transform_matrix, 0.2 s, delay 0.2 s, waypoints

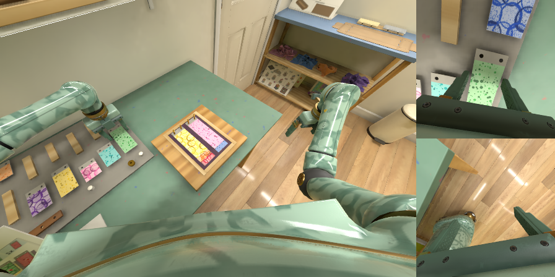R 439 -457 15, 0 0 -100, 0 -100 0, 110. L 515 346 31, 0 1 -100, 64 -77 -1, 65. Base. Camera 144 -7 532, 51 -6 -86, -11 -99 0
right matrix: 1.000 0.000 -0.001 0.439 0.000 -1.000 0.000 -0.457 -0.001 0.000 -1.000 0.015; gripper: 0.110
left matrix: 0.772 0.636 -0.001 0.515 0.636 -0.772 0.009 0.346 0.005 -0.008 -1.000 0.031; gripper: 0.065
base: 0.000 0.000 0.000

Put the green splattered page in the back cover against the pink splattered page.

right matrix: 1.000 0.000 0.000 0.439 0.000 -1.000 0.000 -0.457 0.000 0.000 -1.000 0.016
left matrix: 0.771 0.637 0.000 0.515 0.637 -0.771 0.004 0.346 0.003 -0.004 -1.000 0.026
